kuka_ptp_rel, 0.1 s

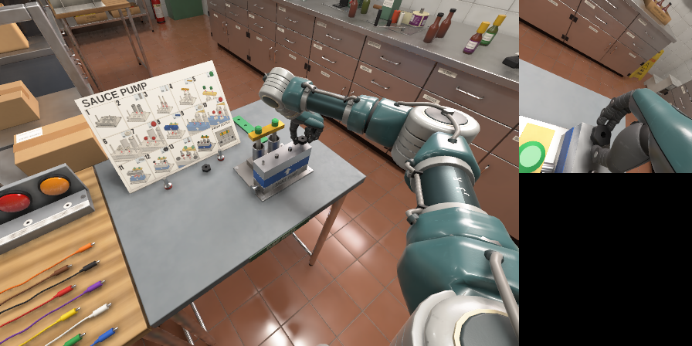R joints 78 50 -83 81 52 -106 120, 590 -375 987, 0 1 -100, -4 -100 -1, 27, tips 16 25 124, 24 67 125, 7 67 125, -9 41 59, -22 41 54. Torso joints 751. Base. Head -23 49. Camera 128 -34 1470, 60 -26 -75, -39 -92 0

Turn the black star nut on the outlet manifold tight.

PTP_REL {A1 -0.31, A2 3.30, A3 -0.09, A4 3.60, A5 -1.37, A6 6.55, A7 -9.13}
GRIP(29.7)
SET_thumb({thumb_x 0.4, thumb_y -1.0, thumb_z 0.0})
SET_middle({middle_x 0.0, middle_y 1.2, middle_z -0.1})
